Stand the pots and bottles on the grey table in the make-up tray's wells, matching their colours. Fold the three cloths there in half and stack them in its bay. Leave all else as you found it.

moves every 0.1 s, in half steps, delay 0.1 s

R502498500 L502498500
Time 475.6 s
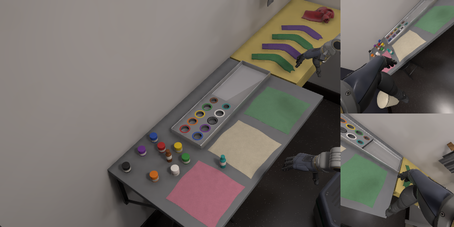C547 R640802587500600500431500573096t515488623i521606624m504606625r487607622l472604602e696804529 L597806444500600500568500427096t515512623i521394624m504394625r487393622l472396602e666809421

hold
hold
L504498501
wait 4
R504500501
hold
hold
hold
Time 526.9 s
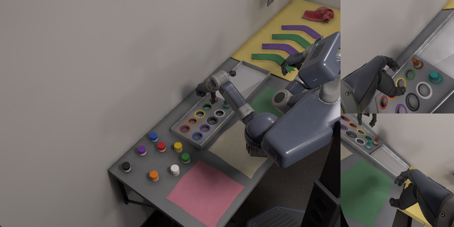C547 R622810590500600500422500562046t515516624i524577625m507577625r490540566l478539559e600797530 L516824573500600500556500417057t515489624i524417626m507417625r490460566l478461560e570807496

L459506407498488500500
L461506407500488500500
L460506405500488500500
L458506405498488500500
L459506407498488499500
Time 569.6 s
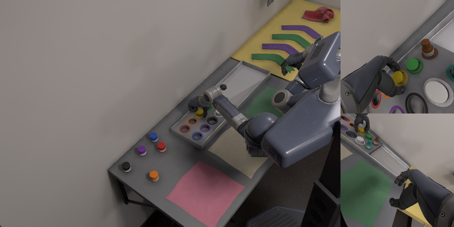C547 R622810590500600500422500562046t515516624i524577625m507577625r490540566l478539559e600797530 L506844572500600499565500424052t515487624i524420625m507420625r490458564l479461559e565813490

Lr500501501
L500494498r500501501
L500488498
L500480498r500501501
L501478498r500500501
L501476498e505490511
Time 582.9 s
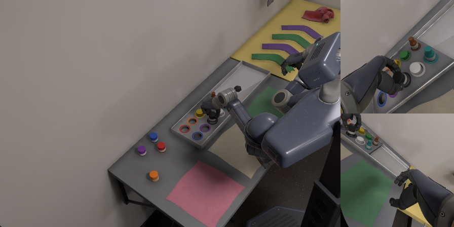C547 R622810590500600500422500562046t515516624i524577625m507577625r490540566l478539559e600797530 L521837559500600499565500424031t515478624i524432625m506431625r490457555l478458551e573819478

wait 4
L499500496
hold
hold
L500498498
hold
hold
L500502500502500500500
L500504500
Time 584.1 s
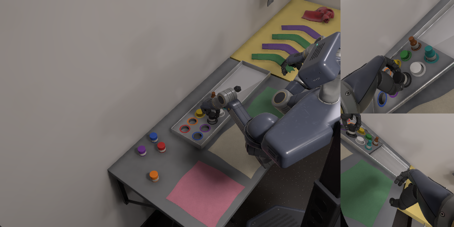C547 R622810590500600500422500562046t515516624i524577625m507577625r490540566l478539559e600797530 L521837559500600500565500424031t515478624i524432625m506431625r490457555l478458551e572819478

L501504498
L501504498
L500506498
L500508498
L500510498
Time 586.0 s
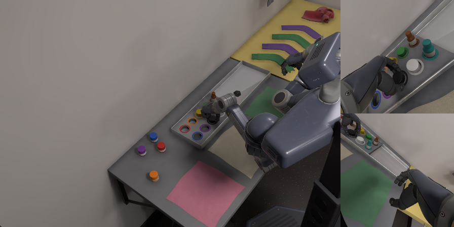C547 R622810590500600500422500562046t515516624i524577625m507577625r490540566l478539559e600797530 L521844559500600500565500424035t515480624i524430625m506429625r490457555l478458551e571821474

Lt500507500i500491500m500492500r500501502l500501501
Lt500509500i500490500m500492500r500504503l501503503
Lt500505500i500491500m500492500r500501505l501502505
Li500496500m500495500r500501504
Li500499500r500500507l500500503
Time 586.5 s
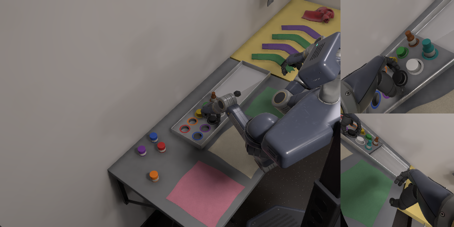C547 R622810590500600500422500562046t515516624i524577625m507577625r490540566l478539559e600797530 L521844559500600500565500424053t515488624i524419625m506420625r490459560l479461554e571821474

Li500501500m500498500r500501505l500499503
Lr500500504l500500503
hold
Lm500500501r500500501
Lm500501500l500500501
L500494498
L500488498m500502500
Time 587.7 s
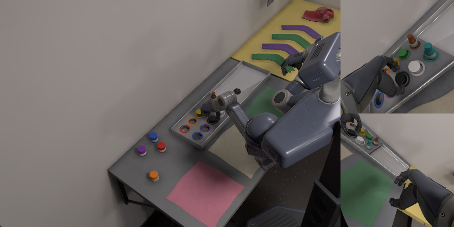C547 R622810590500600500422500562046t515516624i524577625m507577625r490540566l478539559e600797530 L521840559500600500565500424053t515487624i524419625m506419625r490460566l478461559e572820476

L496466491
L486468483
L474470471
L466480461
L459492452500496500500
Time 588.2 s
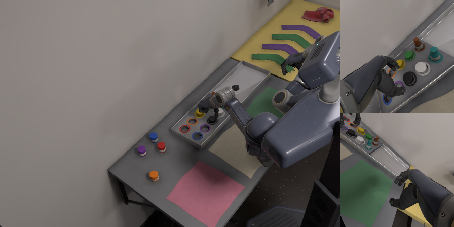C547 R622810590500600500422500562046t515516624i524577625m507577625r490540566l478539559e600797530 L517831555500600500565500424057t514489624i524417625m506417625r490460566l478461559e572818479

L452496446500492500500
L449498443500492500500
L443500438500490500500
L440500432500490500500e486506495
L438498431500490500500
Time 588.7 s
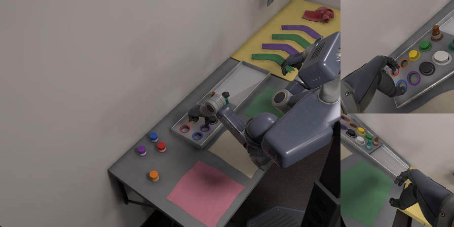C547 R622810590500600500422500562046t515516624i524577625m507577625r490540566l478539559e600797530 L504830541500600500570500428057t514489624i524417625m506417625r490460566l478461559e568821476

L435498429500488500500
L432500426500488500500
L432500424500488500500
L434498426500488500500
L434498426500488500500
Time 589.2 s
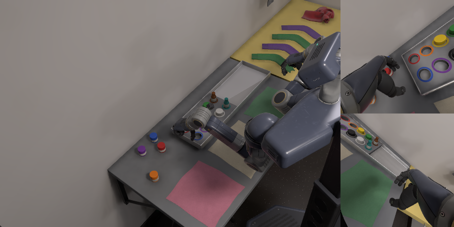C547 R622809590500600500422500562046t515516624i524577625m507577625r490540566l478539559e600797530 L486830521500600501577500436057t514489624i524417625m506417625r490460566l478461559e562822476

L435498428500488500500e468490522
L436498431498488500500
L441498434499490502500
L443500436500490502500
L448500441500490500500
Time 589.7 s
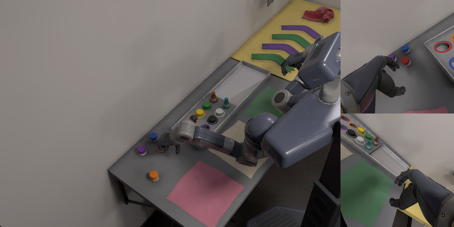C547 R622810590500600500422500562046t515516624i524577625m507577625r490540566l478539559e600797530 L467830502500600500583500445057t514489624i524417625m506417625r490460566l478461559e552820481

L452498446500492500500
L457498451500494502500
L462498456
L468502461e467486508
L471506466e472488505
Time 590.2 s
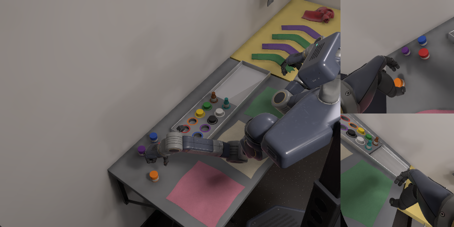C547 R621809590500600500422500562046t515516624i524577625m507577625r490540566l478539559e600797530 L454830488500600501587500450057t514489624i524417625m506417625r490460566l478461559e541817483

L477510475
L485516481
L492520485
L498518492
L499516496
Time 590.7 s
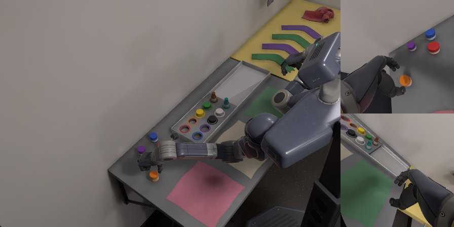C547 R621809590500600500422500562046t515516624i524577625m507577625r490540566l478539559e600797530 L448834481500600501587500450057t514489624i524417625m506417625r490460566l478461559e536816482

L500516500
L502512500
hold
hold
hold
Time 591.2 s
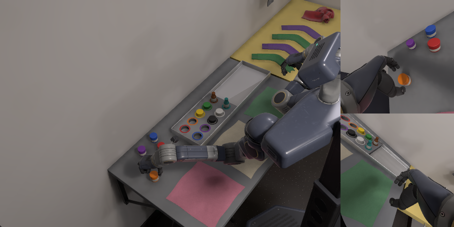C547 R621809590500600500422500562046t515516624i524577625m507577625r490540566l478539559e600797530 L448838481500600501587500450057t514489624i524417625m506417625r490460566l478461559e537817481

hold
hold
L502496500
hold
L504498499
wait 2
L502502500
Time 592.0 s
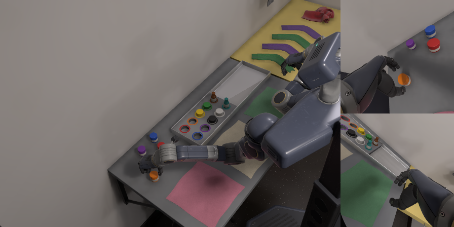C547 R621809590500600500422500562046t515516624i524577625m507577625r490540566l478539559e600797530 L448837481500600501587500450057t514489624i524417625m506417625r490460566l478461559e538817481

L502508500
L501516498
L501522498
L501524498
L501522498498500500500
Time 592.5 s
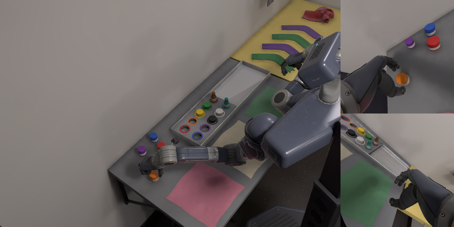C547 R621809590500600500422500562046t515516624i524577625m507577625r490540566l478539559e600797530 L448841481500600500587500450057t514489624i524417625m506417625r490460566l478461559e539818479

L502516500
L502510500
hold
L502500500
Lt501495500i500504500m500504500
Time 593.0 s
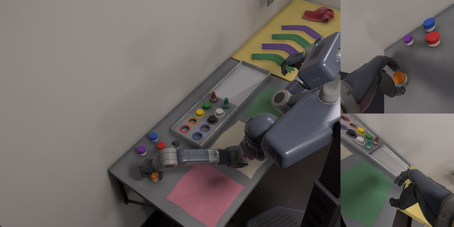C547 R621809590500600500422500562046t515516624i524577625m507577625r490540566l478539559e600797530 L448845481500600500587500450057t514489624i524417625m506417625r490460566l478461559e540819478

Li500505500m500505500
Lt500495500i500505500m500505500
Lt500496500i500505500m500505500
Lt500496500i500505500m500505500
Li500505500m500505500
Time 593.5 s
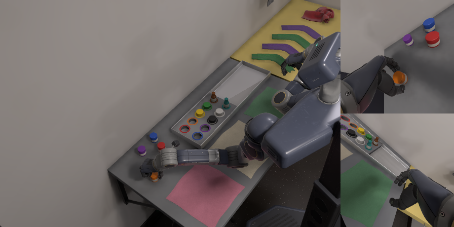C547 R621809590500600500422500562046t515516624i524577625m507577625r490540566l478539559e600797530 L448845481500600500587500450046t515484624i524422625m506422625r490460566l478461559e540819478

Lt500496500i500505500m500505500
Lt500496500i500505500m500505500
Lt500496500i500505500m500505500
Lt500496500i500505500m500505500
Lt499500500i500501500m500501500
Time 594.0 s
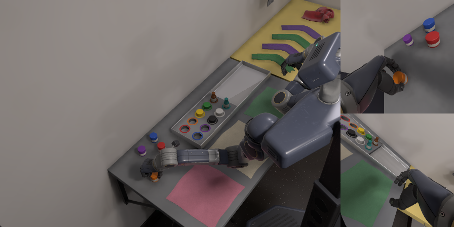C547 R621809590500600500422500562046t515516624i524577625m507577625r490540566l478539559e600797530 L448845481500600500587500450034t515479624i524430625m506429626r490460566l478461559e540819478

Lt500494499i499502499m500502499r500500499
Lt501489498i499504499m500505498r500500497l501500498
Lt501485496i499506498m500507497
Lt501486497r500500497l501499497
Lt501486497i499508499m500508498r500500497
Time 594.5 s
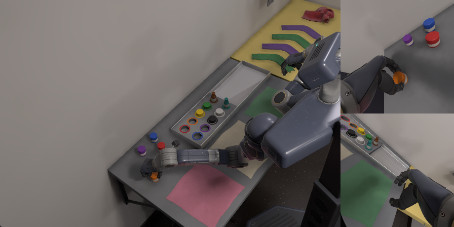C547 R621809590500600500422500562046t515516624i524577625m507577625r490540566l478539559e600797530 L448845481500600500587500450031t515477624i524431625m506431625r490460564l479461558e540819478

Lr500500497l500500498
Lr500500497l500500498
Li499507498r500500497l500500498
hold
L501492498r500499497l500499498
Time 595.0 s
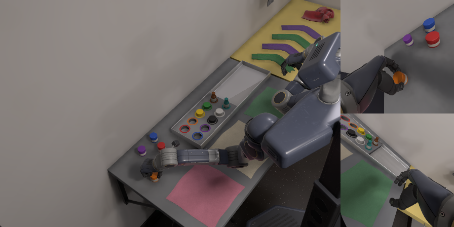C547 R621809590500600500422500562046t515516624i524577625m507577625r490540566l478539559e600797530 L448845481500600500587500450031t515477624i524431625m506431626r490460559l479460554e540819478

L501484498
L502478500
L504476499r499499499l500499498
L501472498
L501466498
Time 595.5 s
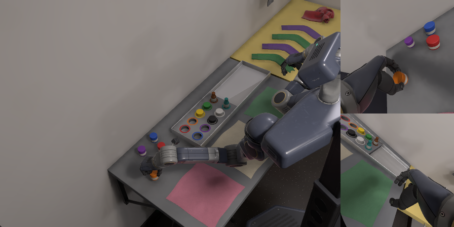C547 R621809590500600500422500562046t515516624i524577625m507577625r490540566l478539559e600797530 L448840481500600500587500450031t515477624i524431625m506431626r490459557l478458552e539818479

L502458500r500498499e481482521
L503452503500502498500
L510452516500504498500
L519456528500506500500
L532470548502508500500
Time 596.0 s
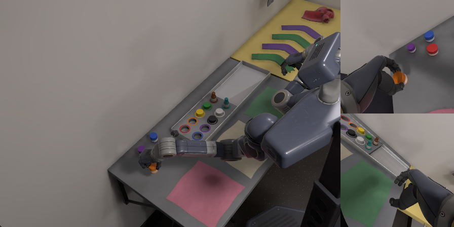C547 R621809590500600500422500562046t515516624i524577625m507577625r490540566l478539559e600797530 L449829483500600499586499449031t515477624i524431625m506431626r490457556l478458551e535814484

L540488562502508500500
L547496573500508500500
L550498578500510500500
L551500582500510500500
L554500584500510500500e543502506
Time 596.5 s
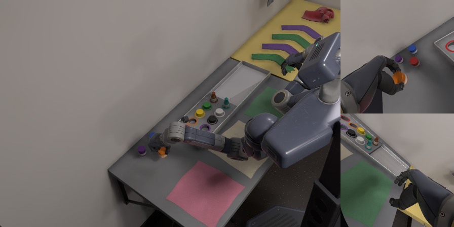C547 R622809590500600500422500562046t515516624i524577625m507577625r490540566l478539559e600797530 L461826503500600500581500442031t515477624i524431625m506431626r490457556l478458551e544816485

L555500587502510500500e541498508
L555500589502510500500e537498507
L555500587500510500500
L554498586500512500500
L553498582502510500500
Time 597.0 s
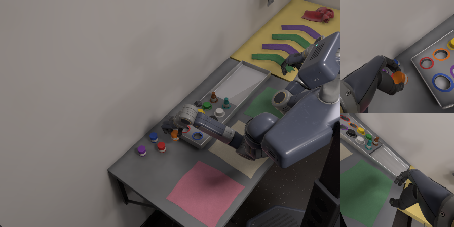C547 R622810590500600500422500562046t515516624i524577625m507577625r490540566l478539559e600797530 L476827527500600500575500434031t515477624i524431625m506431626r490457556l478458551e554816486

L550498578502510500500
L547500575500510500500
L541500568500508500500
L538498561502506500500
L536500553e516486517
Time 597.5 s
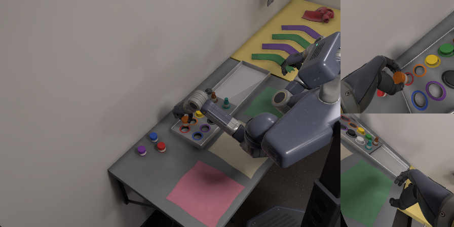C547 R622810590500600500422500562046t515516624i524577625m507577625r490540566l478539559e600797530 L489827548501600500569500428031t515477624i524431625m506431626r490457556l478458551e560814489

L530504546
L526510539
L517518527
L510524516
L506524507
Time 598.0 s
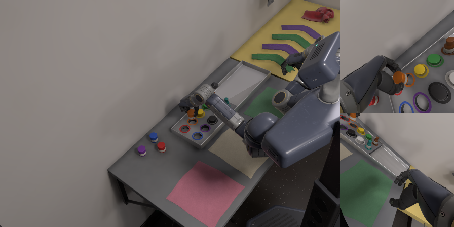C547 R622810590500600500422500562046t515516624i524577625m507577625r490540566l478539559e600797530 L495830559501600500569500427031t515477624i524431625m506431626r490457556l478458551e563812491

L504522501
L501518498
L501514498
L500508498
hold
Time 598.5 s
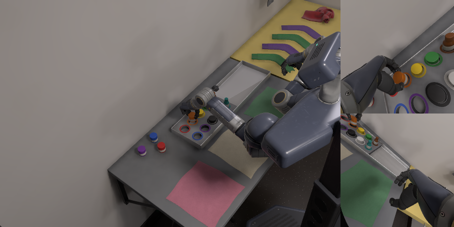C547 R622809590500600500422500562046t515516624i524577625m507577625r490540566l478539559e600797530 L496836560501600501569500427031t515477624i524431625m506431626r490457556l478458551e563814489

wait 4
L501498496
hold
hold
hold
L500502498499502502500
L500504500
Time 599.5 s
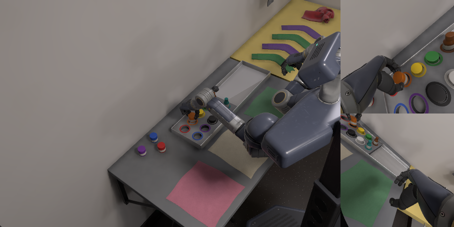C547 R622810590500600500422500562046t515516624i524577625m507577625r490540566l478539559e600797530 L496836560501600501569500427031t515477624i524431625m506431626r490457556l478458551e563814489

L500504500
L500506498
L500508498
L500508498
L500508498
